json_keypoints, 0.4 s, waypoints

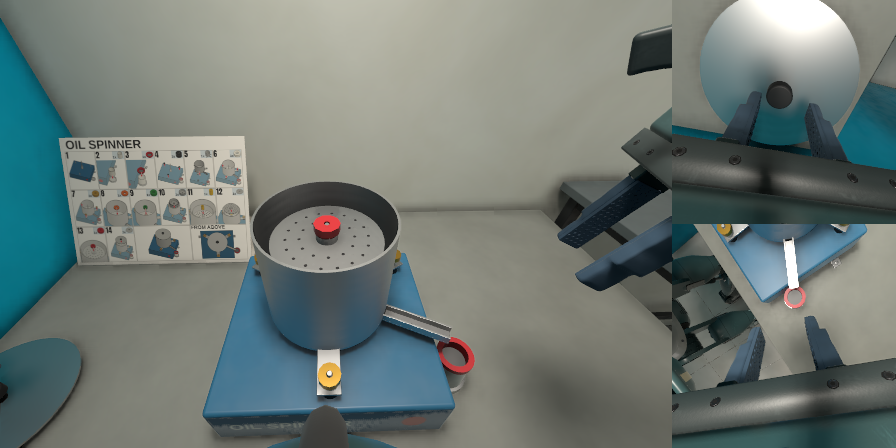R 283 -234 323, 12 32 -94, 94 -35 0, 44. L 296 519 70, 0 0 -100, -100 0 0, 48. Base. Head -2 38. Camera 115 -3 493, 79 -3 -62, -3 -100 0
{"right": {"points": [268.1, -272.5, 435.7, 253.0, -222.6, 322.9, 313.2, -245.1, 323.2]}, "left": {"points": [295.9, 519.0, 189.8, 261.8, 519.2, 69.8, 330.1, 519.3, 69.9]}, "base": [0.0, 0.0, 0.000], "head": [-0.034, 0.665]}

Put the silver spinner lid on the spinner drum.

{"right": {"points": [268.2, -272.4, 435.8, 253.1, -222.6, 323.0, 313.3, -245.1, 323.3]}, "left": {"points": [301.2, 520.3, 159.7, 267.1, 520.8, 39.6, 335.4, 520.3, 39.7]}, "head": [-0.033, 0.665]}
